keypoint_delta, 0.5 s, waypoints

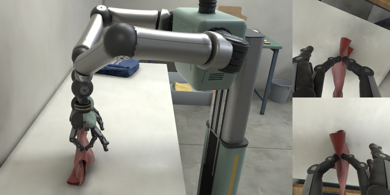R -239 655 1129, -1 100 5, 97 0 22, 3, tips 0 -14 143, 23 78 145, 0 6 146, -23 77 145. L -203 650 963, 2 99 -12, -97 -1 -24, 0, tips 0 12 143, 23 -78 145, 0 -6 145, -23 -87 142. Base. Camera 1625, 2 41 91, 100 -5 0

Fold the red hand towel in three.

R541550514506501494497501492t500524488i500500500m500463473r500501500 L544551501500501520492501518t500477488i500500500m500534476r500498499
